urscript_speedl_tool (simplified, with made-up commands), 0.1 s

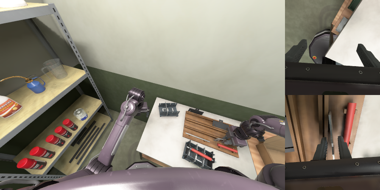R 572 701 190, 0 100 0, -24 0 -97, 23. L -30 569 310, 0 100 0, 100 0 6, 110. Base. Camera 1452, 0 76 65, 100 0 0

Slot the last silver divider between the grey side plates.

right: speedl(in_tool([-0.002, 0.001, 0.006, 0.00, 0.00, 0.00]), a=5)
right: rq_move(202)
left: speedl(in_tool([0.000, 0.000, 0.000, 0.00, 0.00, 0.00]), a=5)
left: rq_move(0)
set_base([0.000, 0.000, 0.00])
